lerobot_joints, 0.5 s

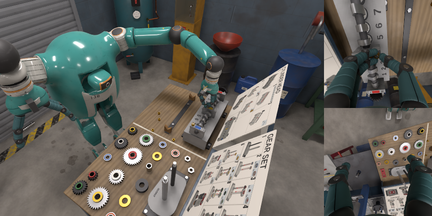R joints 125 85 -84 96 -62 107 131, 418 -319 1205, 0 0 -100, 0 100 0, 126, tips 0 -75 146, 12 74 147, -12 74 147. L joints 97 62 -85 64 -77 85 -157, 586 336 975, -1 -1 -100, -100 -2 1, 1, tips 0 11 145, 12 -9 146, -12 -7 146. Torso joints 471. Base. Camera 901 -342 1629, -49 53 -70, 73 69 1
{"right_j1.pos": 125.4, "right_j2.pos": 85.1, "right_j3.pos": -83.7, "right_j4.pos": 95.8, "right_j5.pos": -62.0, "right_j6.pos": 107.1, "right_j7.pos": 130.6, "right_grip.pos": 100, "right_thumb_x.pos": 0.0, "right_thumb_y.pos": -74.9, "right_thumb_z.pos": 145.6, "right_index_x.pos": 11.5, "right_index_y.pos": 73.6, "right_index_z.pos": 146.7, "right_middle_x.pos": -11.5, "right_middle_y.pos": 73.6, "right_middle_z.pos": 146.7, "left_j1.pos": 97.5, "left_j2.pos": 61.8, "left_j3.pos": -85.0, "left_j4.pos": 63.8, "left_j5.pos": -77.1, "left_j6.pos": 85.2, "left_j7.pos": -157.0, "left_grip.pos": 1, "left_thumb_x.pos": 0.0, "left_thumb_y.pos": 10.6, "left_thumb_z.pos": 145.5, "left_index_x.pos": 11.5, "left_index_y.pos": -8.6, "left_index_z.pos": 146.3, "left_middle_x.pos": -11.5, "left_middle_y.pos": -6.8, "left_middle_z.pos": 145.8, "t1.pos": 471.2, "forward.pos": 0.0, "left.pos": 0.0, "turn_left.pos": 0.0}

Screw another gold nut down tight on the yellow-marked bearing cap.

{"right_j1.pos": 125.2, "right_j2.pos": 85.0, "right_j3.pos": -83.8, "right_j4.pos": 95.7, "right_j5.pos": -62.1, "right_j6.pos": 107.0, "right_j7.pos": 130.5, "right_grip.pos": 100, "right_thumb_x.pos": 0.0, "right_thumb_y.pos": -74.9, "right_thumb_z.pos": 145.6, "right_index_x.pos": 11.5, "right_index_y.pos": 73.6, "right_index_z.pos": 146.8, "right_middle_x.pos": -11.5, "right_middle_y.pos": 73.6, "right_middle_z.pos": 146.8, "left_j1.pos": 99.6, "left_j2.pos": 61.4, "left_j3.pos": -88.8, "left_j4.pos": 63.1, "left_j5.pos": -74.8, "left_j6.pos": 84.0, "left_j7.pos": -91.9, "left_grip.pos": 9, "left_thumb_x.pos": 0.0, "left_thumb_y.pos": 16.0, "left_thumb_z.pos": 145.9, "left_index_x.pos": 11.5, "left_index_y.pos": -14.8, "left_index_z.pos": 146.4, "left_middle_x.pos": -11.5, "left_middle_y.pos": -13.0, "left_middle_z.pos": 145.9, "t1.pos": 471.7, "forward.pos": -0.1, "left.pos": 0.2, "turn_left.pos": 0.0}
